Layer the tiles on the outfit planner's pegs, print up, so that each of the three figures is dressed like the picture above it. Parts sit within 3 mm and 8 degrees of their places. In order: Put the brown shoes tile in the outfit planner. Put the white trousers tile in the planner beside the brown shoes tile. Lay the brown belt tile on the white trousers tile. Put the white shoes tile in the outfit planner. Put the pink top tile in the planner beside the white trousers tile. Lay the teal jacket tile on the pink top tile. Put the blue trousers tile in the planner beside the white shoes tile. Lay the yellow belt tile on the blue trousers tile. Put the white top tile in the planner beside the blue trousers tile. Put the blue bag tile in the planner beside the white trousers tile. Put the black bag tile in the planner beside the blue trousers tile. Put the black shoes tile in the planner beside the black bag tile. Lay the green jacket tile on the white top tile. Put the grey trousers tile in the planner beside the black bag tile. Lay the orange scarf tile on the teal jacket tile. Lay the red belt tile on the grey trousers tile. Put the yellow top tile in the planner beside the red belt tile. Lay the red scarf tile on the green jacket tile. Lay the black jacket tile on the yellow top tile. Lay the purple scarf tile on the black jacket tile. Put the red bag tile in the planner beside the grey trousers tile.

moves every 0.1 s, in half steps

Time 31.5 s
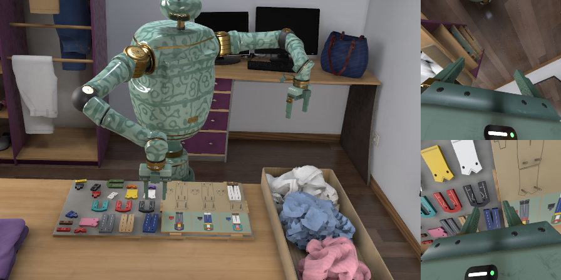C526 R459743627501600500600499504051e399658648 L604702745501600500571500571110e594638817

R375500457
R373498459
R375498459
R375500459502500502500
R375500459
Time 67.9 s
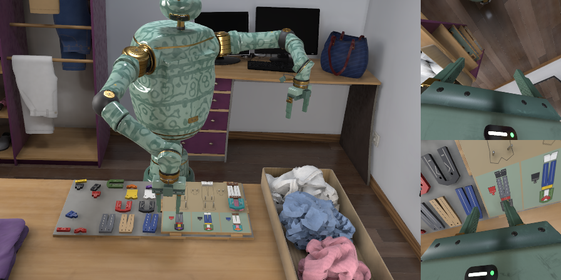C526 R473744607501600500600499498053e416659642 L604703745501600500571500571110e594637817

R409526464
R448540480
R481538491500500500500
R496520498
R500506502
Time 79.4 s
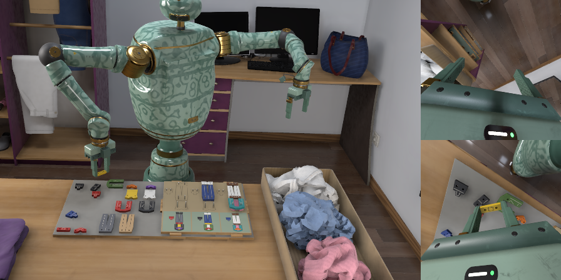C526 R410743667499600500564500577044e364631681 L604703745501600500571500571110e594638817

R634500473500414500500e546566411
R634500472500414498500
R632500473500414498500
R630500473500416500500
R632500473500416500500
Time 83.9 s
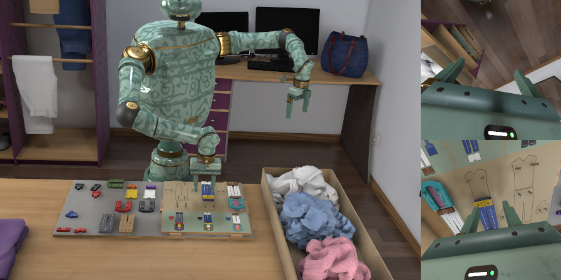C526 R507745648500600499400500496051e437669643 L605703745501600500571500571110e594638817

R381486516
R369496517
R365500520
R365502520502500502500
R369508519
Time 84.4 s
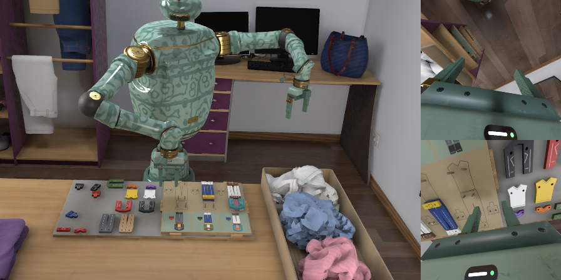C526 R473743652501600499400501496047e405662646 L605703745501600500571500571110e594638817

R383518516
R421534512
R462542507
R488532503
R498514500
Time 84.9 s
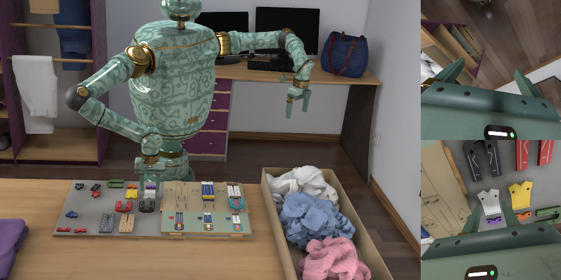C526 R455751654500600500400500496047e393659651 L605703745501600500571500571110e594638817

hold
hold
hold
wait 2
R498510500
R498520500
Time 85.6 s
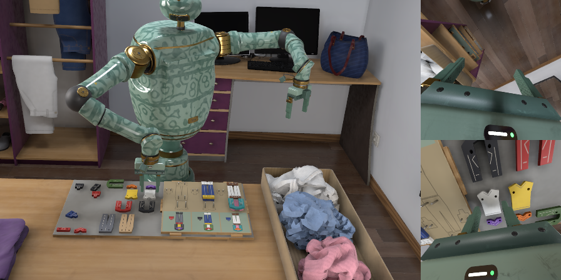C526 R455752654500600500400500496047e393660651 L604702745501600500571500571110e594638817

R500520500
R500516500
hold
R498502500500502500488
hold
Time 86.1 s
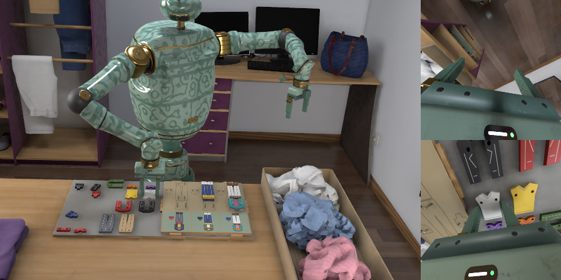C526 R455756654500600500400500496039e394662651 L604702745501600500571500571110e594638817

R500500500500500500500
hold
R500496502
R502472500
R510444497
R539432489
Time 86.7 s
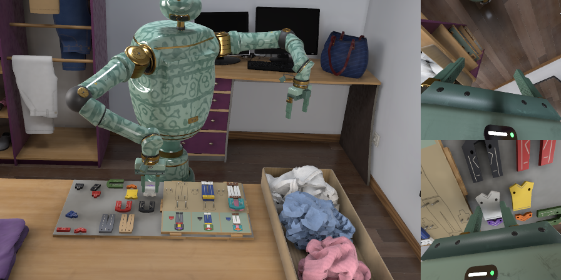C526 R456750654500600500400500496039e393659651 L604702745501600500571500571110e594638817

R575438479e544498475
R606464468e584514462
R626488461e608528462
R632498461e620528469
R632500461
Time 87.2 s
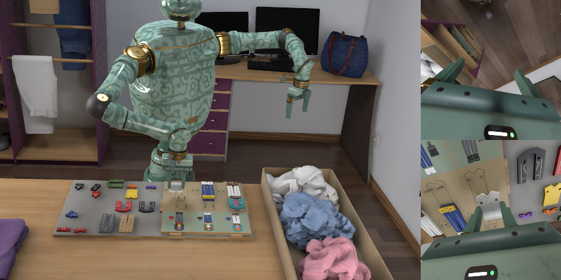C526 R484742646499600501400499496039e416663643 L605703745501600500571500571110e595638817

R632502463
R624504465
R590512474
R551520484
R520518493
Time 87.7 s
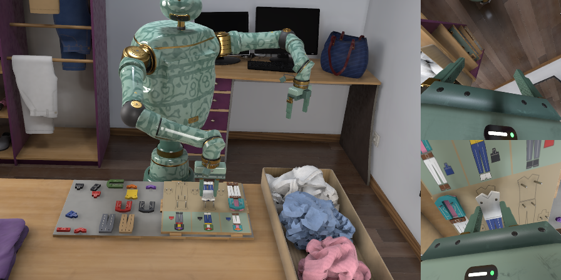C526 R511744638499600501400499496039e442668644 L605703745501600500571500571110e595637817

R502510498
R498504500
hold
hold
R500502500
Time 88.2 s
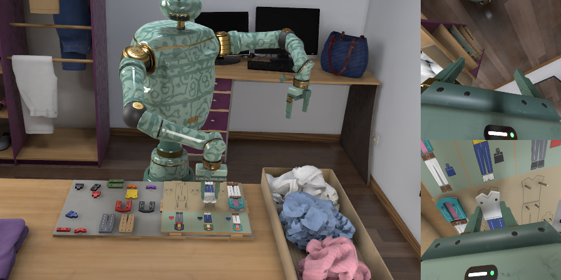C526 R512745638500600500400500496039e443669644 L605703745501600500571500571110e594638817

R500506500
R500508500
R500512500
R500522500
R500532500
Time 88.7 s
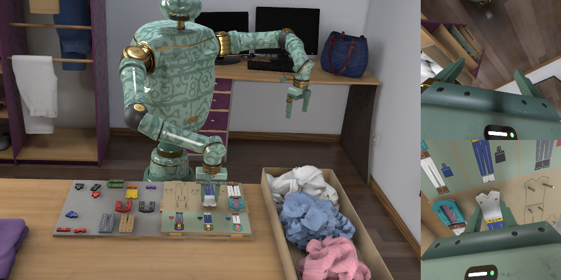C526 R512750638500600500400500496039e444671645 L605703745501600500571500571110e594638817

R500528500
R498520502
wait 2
R500502500
hold
R500502500500500500510
